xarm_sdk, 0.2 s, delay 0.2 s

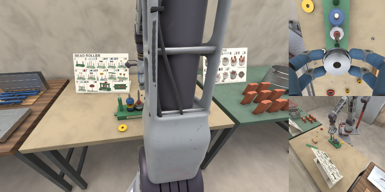R 585 -318 200, 0 0 -100, 68 -73 0, 42, tips 18 -29 131, 18 29 131, -18 29 131, -18 -29 131. Head -56 37. Camera 283 118 530, 45 -66 -60, -82 -57 0
arm.set_servo_cartesian([584.6, -317.7, 199.9, 179.8, 0.0, 42.8])
arm.set_gripper_position(284)
arm.move_thumb(18.0, -29.1, 131.3)
arm.move_index(18.4, 29.1, 130.8)
arm.move_middle(-18.4, 28.8, 130.7)
arm.move_ring(-18.4, -28.6, 131.0)
head.move(-55.5, 37.0)

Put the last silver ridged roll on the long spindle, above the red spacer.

arm.set_servo_cartesian([592.9, -310.7, 199.5, 179.8, 0.2, 42.8])
arm.set_gripper_position(184)
arm.move_thumb(18.1, -17.2, 125.8)
arm.move_index(18.4, 11.2, 123.0)
arm.move_middle(-18.4, 11.8, 122.9)
arm.move_ring(-18.4, -10.7, 123.2)
head.move(-55.4, 37.0)
